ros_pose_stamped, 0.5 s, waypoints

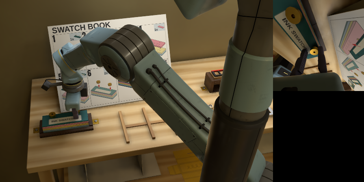R 569 356 53, 1 0 -100, 99 -15 1, 31. Base. Camera -272 338 763, 77 -17 -62, -22 -98 0
pose: {position: {x: 0.5692, y: 0.3560, z: 0.0532}, orientation: {x: 0.757, y: 0.654, z: 0.004, w: 0.001}}
gripper: {position: 0.0306}
base: {forward: 0.0000, left: 0.0000, turn_left: 0.000}

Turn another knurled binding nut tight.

pose: {position: {x: 0.5708, y: 0.3650, z: 0.0530}, orientation: {x: 0.478, y: 0.879, z: 0.004, w: 0.000}}
